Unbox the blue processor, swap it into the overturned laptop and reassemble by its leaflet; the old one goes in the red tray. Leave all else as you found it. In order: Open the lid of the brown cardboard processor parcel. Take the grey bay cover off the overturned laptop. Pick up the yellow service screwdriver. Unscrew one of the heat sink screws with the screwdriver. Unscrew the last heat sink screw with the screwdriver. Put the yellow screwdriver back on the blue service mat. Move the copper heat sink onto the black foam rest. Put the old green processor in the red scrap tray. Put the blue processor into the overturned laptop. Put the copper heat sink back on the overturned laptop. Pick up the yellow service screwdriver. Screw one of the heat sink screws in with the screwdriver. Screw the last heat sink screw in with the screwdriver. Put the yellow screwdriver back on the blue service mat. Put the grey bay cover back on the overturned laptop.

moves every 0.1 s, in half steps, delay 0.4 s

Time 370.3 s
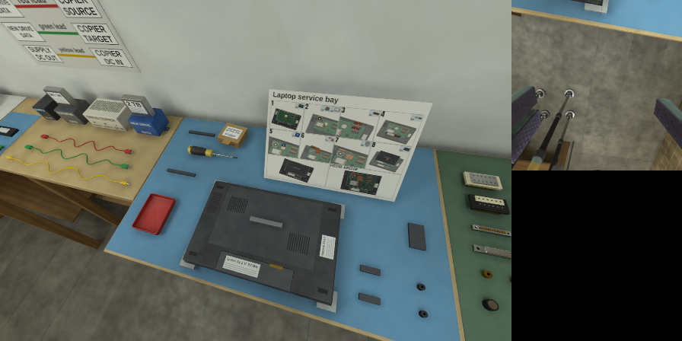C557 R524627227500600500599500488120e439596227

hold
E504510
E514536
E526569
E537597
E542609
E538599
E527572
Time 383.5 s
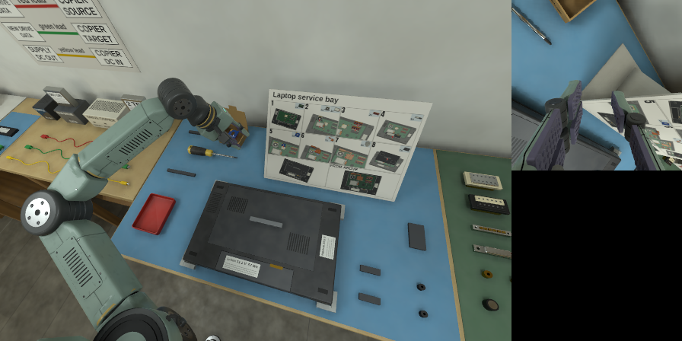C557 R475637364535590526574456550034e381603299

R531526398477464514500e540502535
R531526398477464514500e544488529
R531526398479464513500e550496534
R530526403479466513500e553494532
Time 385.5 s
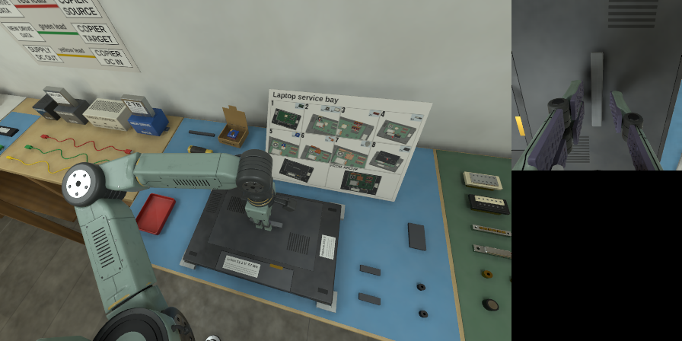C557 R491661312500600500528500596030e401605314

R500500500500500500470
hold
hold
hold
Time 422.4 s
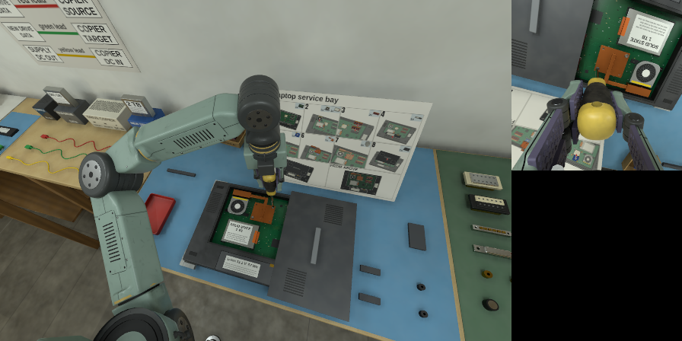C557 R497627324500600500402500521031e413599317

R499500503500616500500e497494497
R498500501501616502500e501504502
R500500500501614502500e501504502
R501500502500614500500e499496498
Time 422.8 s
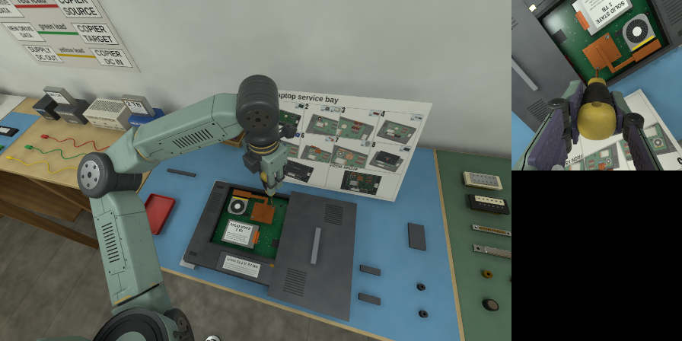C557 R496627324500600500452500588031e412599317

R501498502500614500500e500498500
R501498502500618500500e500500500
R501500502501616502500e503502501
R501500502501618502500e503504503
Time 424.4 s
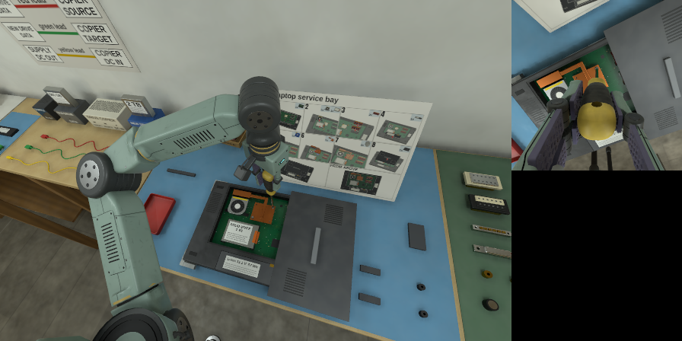C557 R497628325500600501575501434031e412598316

R499504498499384498500e494486489
R499504498499382498500e497498497
R499504498499382498500e499506503
R499504498497382499500e496504501
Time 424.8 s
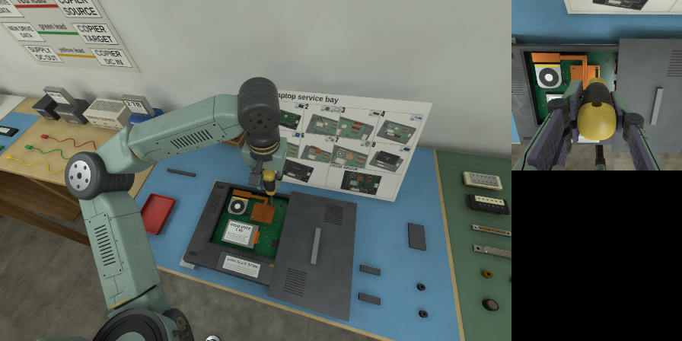C557 R496628325500600501600500493031e410592312

R499504498497384499500e497500499
R501504497499382498500e499506503
R501504497499382498500e499506503
R501504497499382498500e497500499
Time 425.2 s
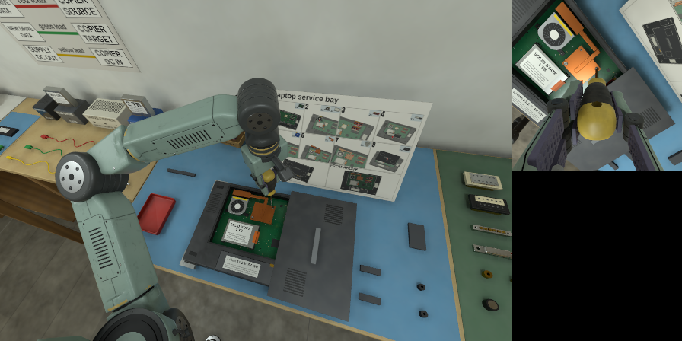C557 R496628325500600501570499572031e410591312

R501504497499382498500e498502501
R501504497499382498500e499506504
R502504499499382498500e498502501
R502504499499380498500e498502501
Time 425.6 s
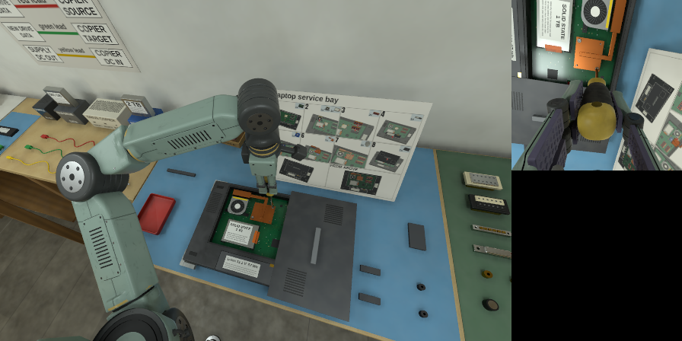C557 R496628324500600501491499600031e410591312

R502504499499380498500e501506504
R502504499499382498500e501502502
R503504501499382498500e500500500
R503504501499380498500e501504504
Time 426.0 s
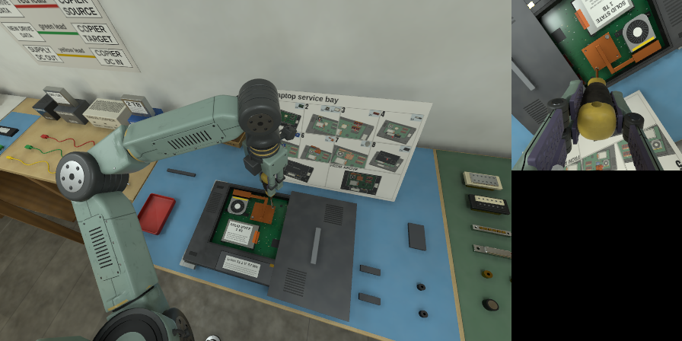C557 R496628324500600501418499558031e410591312

R503504501499382498500e500500500
R503504501499390498500e499498498
R503504501499428498500
hold
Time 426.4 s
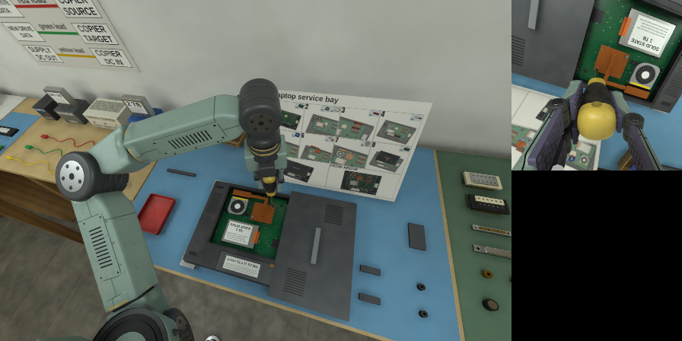C557 R497628324500600501403500475031e411591312

R500504500
hold
hold
R502498499
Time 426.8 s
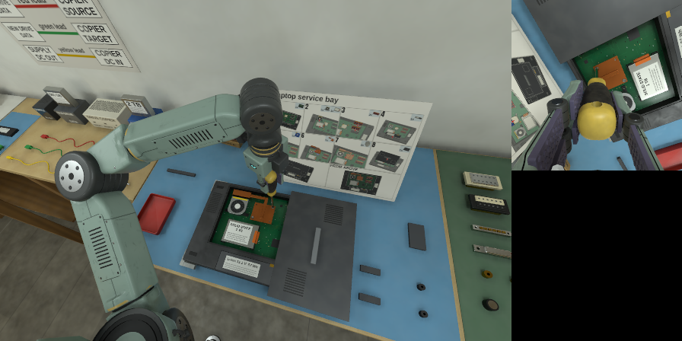C557 R497628324500600501436500423031e411590311

R502490499500506500500
R499490498500546500500e506526517
R497494499500592500500
R500500500498614501500
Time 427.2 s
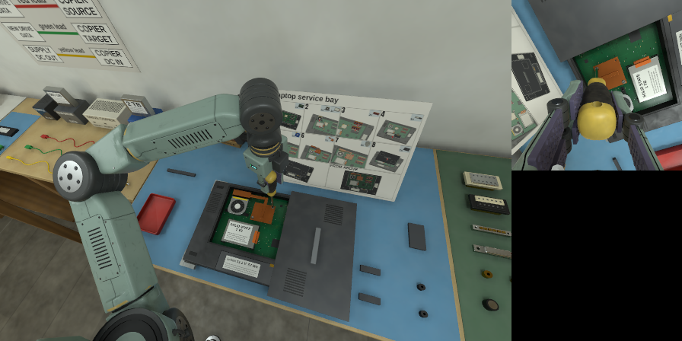C557 R497628324500600501437501423031e411590311

R500500500498616501500e508528518
R499500498501614502500e501506504
R497500499503616501500e498504501
R498500501500616500500e498502501
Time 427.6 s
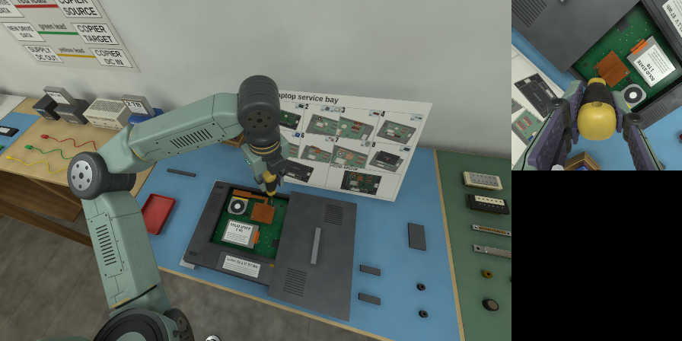C557 R497627324500600500405500469031e412597316

R498500501500616500500e498502501
R496500501500618500500e498502501
R498500501500618500500e497496497
R499498503501616502500e499494496
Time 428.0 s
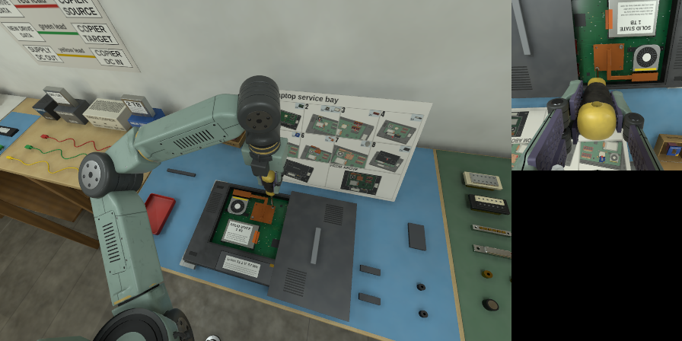C557 R497627324500600501414500551031e413599317

R499498503501616502500e500502500
R501500502500616500500e500500500
R501500502500614500500e501502502
R501500502500616500500e501502502
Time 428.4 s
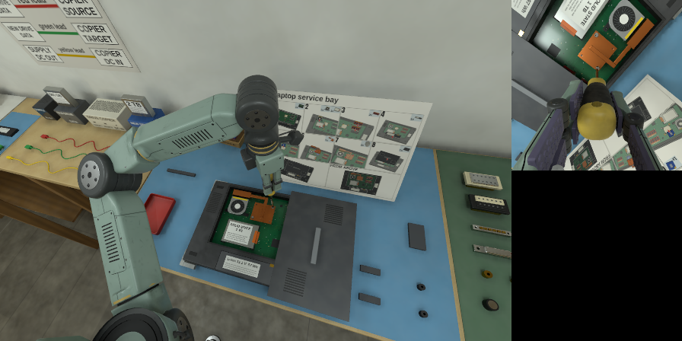C557 R496627324500600501483499598031e412598317

R501500502501618502500e501494497
R501500502501618502500e503502501
R502498499500616500500e503504503
R502500499500616500500e499496498
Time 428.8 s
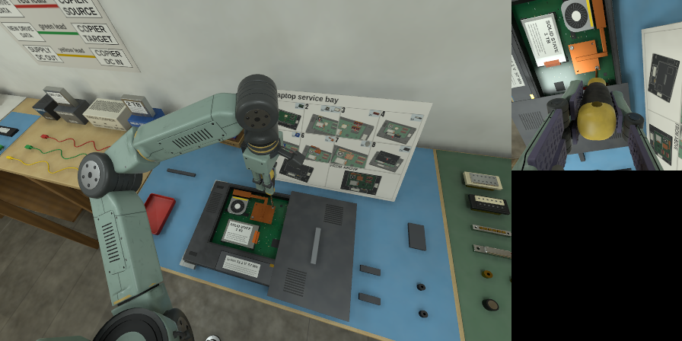C557 R496627325500600501563499577031e412599317

R500500500501616502500e501494497
R502500499501616502500e504498501
R504500501500608500500e505502502
R503504501500568500500e499496498
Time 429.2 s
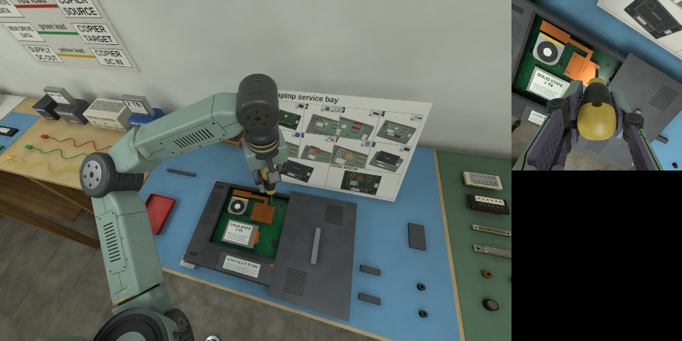C557 R496627325500600501600500501031e412599317

R500506500500524500500e493488492
R497508499500504500500
R500508500500494500500
R500506500498454501500
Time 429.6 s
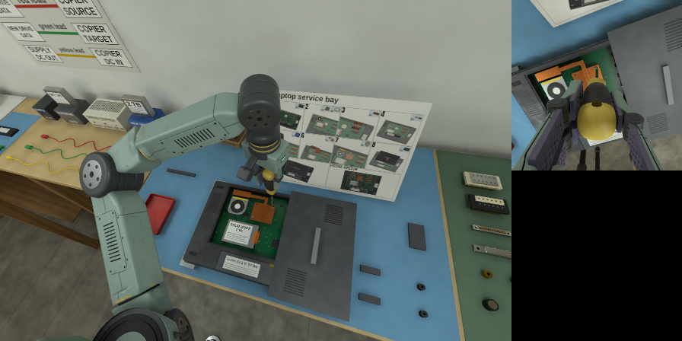C557 R497627325500600501576500435031e413599317

R500504500499410498500e493478486
R498504501499390498500
R498504501499386498500e492474482
R498504501499384498500e495486491
